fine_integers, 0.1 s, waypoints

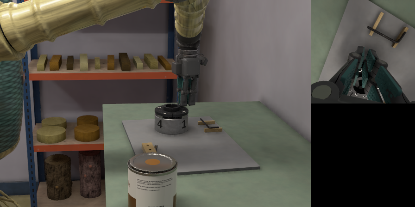R 710 103 99, 1 0 -100, 17 -99 0, 8. Base. Camera 300 -1291 517, 21 94 -29, 98 -21 2
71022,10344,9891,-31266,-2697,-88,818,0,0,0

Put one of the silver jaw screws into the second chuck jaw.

70876,9308,9860,-30982,5341,-49,664,60,0,4
